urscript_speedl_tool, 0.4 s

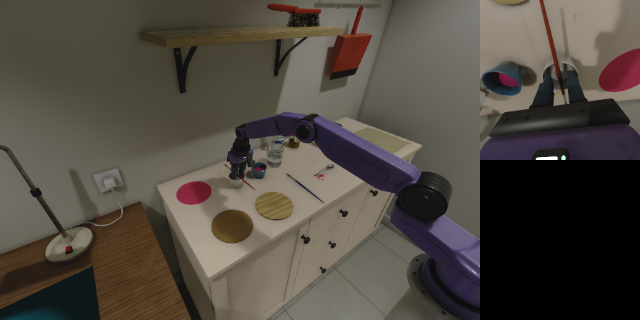R -10 580 768, -11 98 14, -80 0 -60, 28. Camera 646, 0 55 83, 100 0 0

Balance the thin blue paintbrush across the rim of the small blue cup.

speedl(in_tool([-0.003, -0.006, -0.045, 0.00, 0.00, 0.00]), a=5)
rq_move(178)
